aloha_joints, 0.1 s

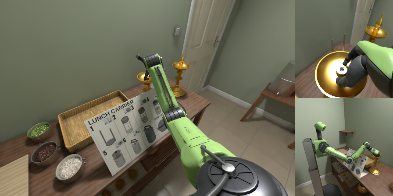R joints 51 26 80 -91 64, 687 -418 255, 43 16 -89, 36 -93 1, 23, tips 15 20 124, 15 73 125, 7 43 73, -10 41 64. Torso joints 696. Base. Head -33 40. Camera 121 -47 641, 64 -42 -64, -55 -84 0
[0.893, 0.460, 1.393, -1.590, 1.110, 0.24, 0.015, 0.020, 0.124, 0.015, 0.073, 0.125, 0.007, 0.043, 0.073, -0.010, 0.041, 0.064, 0.696, 0.000, 0.000, 0.000, -0.577, 0.699]

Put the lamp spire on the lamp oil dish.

[0.892, 0.460, 1.393, -1.590, 1.110, 0.24, 0.015, 0.020, 0.124, 0.015, 0.073, 0.125, 0.006, 0.043, 0.074, -0.010, 0.041, 0.065, 0.696, 0.000, 0.000, 0.000, -0.576, 0.699]
